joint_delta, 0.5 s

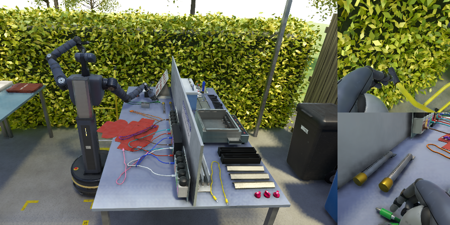R joints 38 18 33 66 -61 -100 129, 438 -674 41, 12 -60 -79, -98 -22 2, 10, tips 14 29 124, 15 64 125, 6 43 74, -10 40 66, -21 39 60. L joints 129 33 -82 85 91 -99 52, 530 143 499, 0 0 -100, -100 0 0, 96, tips 15 12 123, 21 -106 124, 4 -106 125, -13 -107 122, -28 -104 102. Torso joints 670. Base. Camera -1966 -629 1081, 89 -7 -45, -6 -100 4

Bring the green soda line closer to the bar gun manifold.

R559527512391471466590501i500500500m500500500r500500500l500500500 B500500500
